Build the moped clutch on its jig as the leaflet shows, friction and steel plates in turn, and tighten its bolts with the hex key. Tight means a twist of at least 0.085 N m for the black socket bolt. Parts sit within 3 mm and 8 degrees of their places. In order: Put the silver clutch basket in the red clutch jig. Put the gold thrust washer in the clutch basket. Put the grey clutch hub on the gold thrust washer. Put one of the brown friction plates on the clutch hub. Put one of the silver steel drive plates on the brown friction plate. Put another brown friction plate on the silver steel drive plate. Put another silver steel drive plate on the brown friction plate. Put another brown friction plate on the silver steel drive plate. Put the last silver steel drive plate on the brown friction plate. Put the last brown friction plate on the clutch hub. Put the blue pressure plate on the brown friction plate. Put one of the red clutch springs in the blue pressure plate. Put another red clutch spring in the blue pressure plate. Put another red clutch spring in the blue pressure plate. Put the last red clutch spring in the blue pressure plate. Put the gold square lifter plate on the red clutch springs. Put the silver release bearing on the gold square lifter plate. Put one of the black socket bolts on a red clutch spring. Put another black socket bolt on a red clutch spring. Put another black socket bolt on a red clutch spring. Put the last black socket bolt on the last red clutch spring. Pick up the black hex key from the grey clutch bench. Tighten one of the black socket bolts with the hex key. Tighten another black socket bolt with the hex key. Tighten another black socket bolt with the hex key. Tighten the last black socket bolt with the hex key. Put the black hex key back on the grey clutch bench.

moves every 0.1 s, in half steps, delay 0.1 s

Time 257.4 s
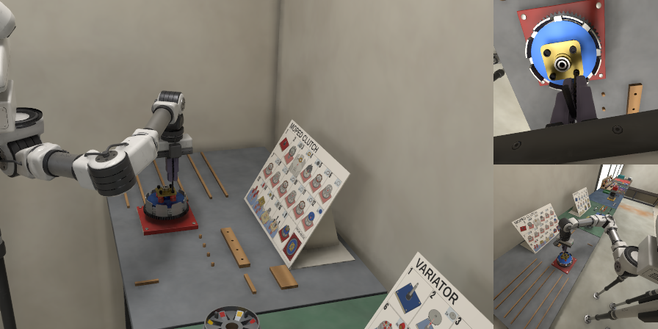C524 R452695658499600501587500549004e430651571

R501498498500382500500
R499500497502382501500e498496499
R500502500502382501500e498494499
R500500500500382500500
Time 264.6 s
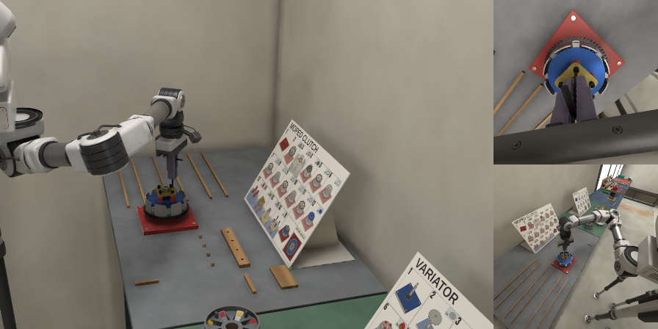C524 R452692658500600501478501402004e426638571

R490500506500390500500
R487500509500390500500
R483500512500392500500e514536507
R481500511500392500500e514534509
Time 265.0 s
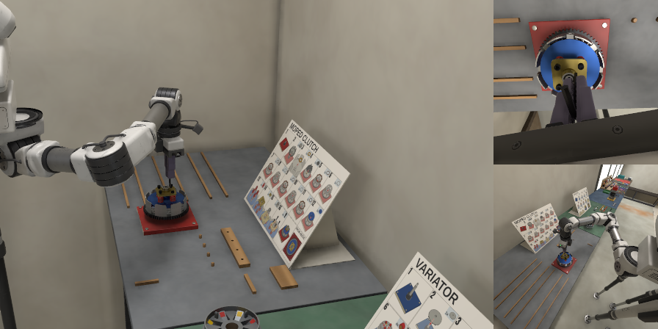C524 R450693660500600501556501417004e429645571

R481500511500392500500e504498506
R479500512500392500500e502490505
R479500512500390500500
R481500511500390500500e506508505
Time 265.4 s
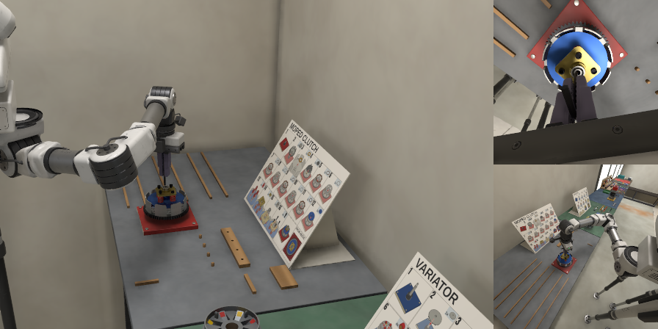C524 R445693662500600500599500483004e430648573

R484500510500392500500e502492505
R483500507500392500500e504502506
R486500507500392500500e503502504
R491500505500392500500e501496503
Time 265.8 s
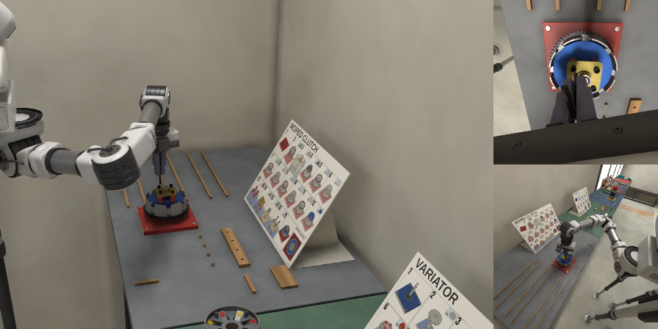C524 R442693664500600501580500560004e431649574

R495502502499390502500e504508502
R498504499499390502500e499498497
R501506498500392500500e497496496
R501504498500400500500
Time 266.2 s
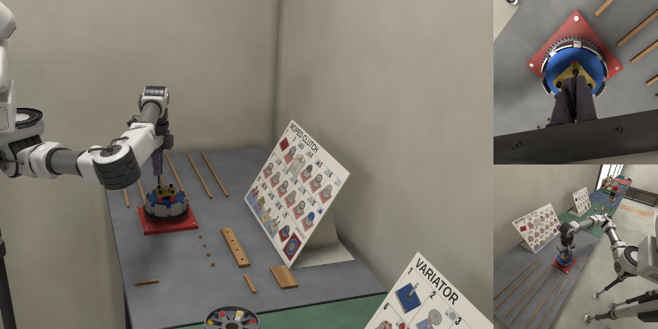C524 R441693664499600500512500599004e432649575

R500502500500436500500
R502500501500476500500
R500500500
hold
